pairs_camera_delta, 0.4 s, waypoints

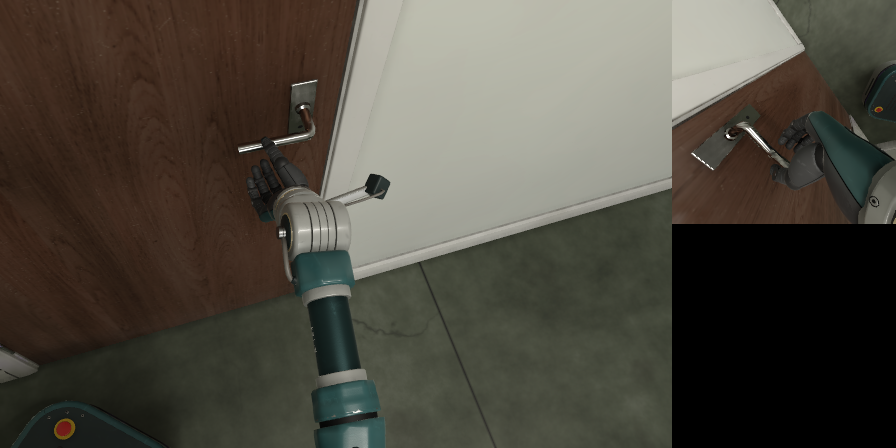R -98 -103 874, -47 -78 42, 5 45 89, 33, tips 15 23 124, 21 70 125, 4 71 125, -12 71 122, -28 73 109. Camera 1786, 12 -41 -90

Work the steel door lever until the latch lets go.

position x=-16 y=-24 z=+13 rotation rx=+0.1 ry=-0.2 rz=-0.4 grip=-23 thumb thumb_x=+0 thumb_y=+14 thumb_z=+0 index index_x=+0 index_y=-6 index_z=+0 middle middle_x=+0 middle_y=-11 middle_z=+0 ring ring_x=+0 ring_y=-14 ring_z=+0 little little_x=+1 little_y=-13 little_z=+0
